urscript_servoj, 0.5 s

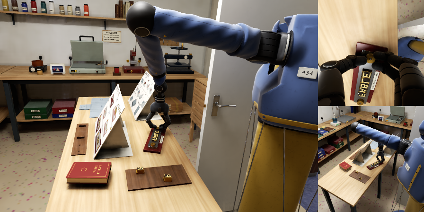R joints 107 47 114 127 53 -11 -11, 79 -720 34, -1 0 -100, -40 92 1, 13, tips 0 -22 159, 15 15 161, -15 13 161. Torso joints 815. Base. Camera 1184 -284 624, -87 -35 -35, -39 92 6
servoj([1.8600, 0.8142, 1.9865, 2.2111, 0.9308, -0.1907, -0.1873])
rq_move(233)
set_thumb([0.000, -0.022, 0.159])
set_index([0.015, 0.015, 0.161])
set_middle([-0.015, 0.013, 0.161])
set_torso([0.815])
set_base([0.000, 0.000, 0.0000])

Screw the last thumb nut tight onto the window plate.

servoj([1.9093, 0.7634, 1.8704, 2.2961, 0.9889, -0.2230, -0.2415])
rq_move(174)
set_thumb([0.000, -0.039, 0.163])
set_index([0.015, 0.037, 0.164])
set_middle([-0.015, 0.037, 0.164])
